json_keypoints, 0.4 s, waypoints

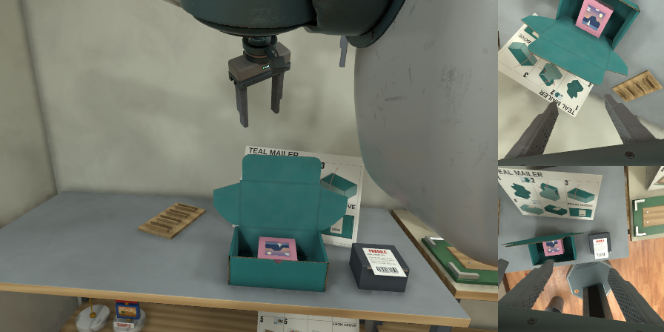R 573 -71 566, 0 2 -100, -42 -91 -2, 94. L 591 174 439, 56 -9 -83, -35 88 -33, 80. Base. Camera -173 260 561, 94 -8 -32, -7 -100 3
{"right": {"points": [572.9, -73.4, 686.4, 596.6, -19.3, 567.4, 548.5, -122.5, 565.4]}, "left": {"points": [524.2, 185.0, 538.1, 573.7, 217.9, 422.6, 608.3, 130.3, 455.6]}, "base": [0.0, 0.0, 0.000]}

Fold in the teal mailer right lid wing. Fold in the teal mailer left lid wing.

{"right": {"points": [585.4, -79.1, 565.1, 621.8, -43.5, 446.8, 549.2, -102.9, 443.8]}, "left": {"points": [586.9, 254.0, 470.9, 603.4, 244.7, 346.4, 660.3, 205.9, 380.5]}, "base": [-0.1, 0.0, 0.000]}
